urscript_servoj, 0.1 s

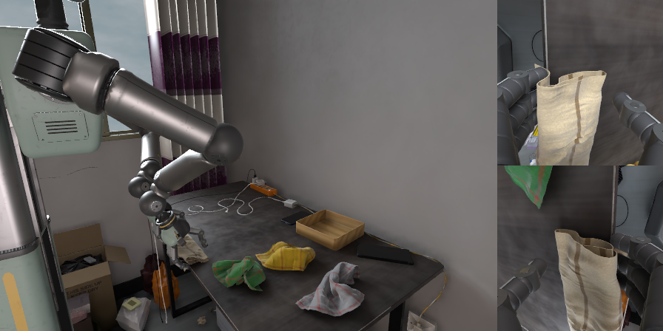R joints 63 12 -126 112 -62 -67 4, 334 -46 761, 46 6 -88, -88 -9 -47, 68, tips 0 -45 145, 23 40 147, 0 40 147, -23 42 147. L joints 54 37 -121 121 -35 -77 -26, 316 147 760, 46 4 -89, 88 10 46, 69, tips 0 45 145, 23 -42 147, 0 -42 147, -23 -42 147. Torso joints 812. Base. Camera 146 -873 1255, 43 87 -23, 89 -45 -4
servoj([1.1072, 0.2030, -2.1979, 1.9579, -1.0775, -1.1725, 0.0632]) # right
rq_move(117) # right
set_thumb([0.000, -0.045, 0.145]) # right
set_index([0.023, 0.040, 0.147]) # right
set_middle([0.000, 0.040, 0.147]) # right
set_ring([-0.023, 0.042, 0.147]) # right
servoj([0.9477, 0.6440, -2.1078, 2.1115, -0.6084, -1.3457, -0.4551]) # left
rq_move(116) # left
set_thumb([0.000, 0.045, 0.145]) # left
set_index([0.023, -0.042, 0.147]) # left
set_middle([0.000, -0.042, 0.147]) # left
set_ring([-0.023, -0.042, 0.147]) # left
set_torso([0.812])
set_base([0.000, 0.000, 0.0000])

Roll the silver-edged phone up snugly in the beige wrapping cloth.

servoj([1.0951, 0.2090, -2.1792, 1.9680, -1.1179, -1.1829, 0.0857]) # right
rq_move(134) # right
set_thumb([0.000, -0.041, 0.145]) # right
set_index([0.023, 0.035, 0.147]) # right
set_middle([0.000, 0.035, 0.147]) # right
set_ring([-0.023, 0.037, 0.147]) # right
servoj([0.9308, 0.6562, -2.0849, 2.1260, -0.6243, -1.3598, -0.4600]) # left
rq_move(135) # left
set_thumb([0.000, 0.040, 0.145]) # left
set_index([0.023, -0.037, 0.147]) # left
set_middle([0.000, -0.037, 0.147]) # left
set_ring([-0.023, -0.037, 0.147]) # left
set_base([0.000, 0.000, 0.0001])
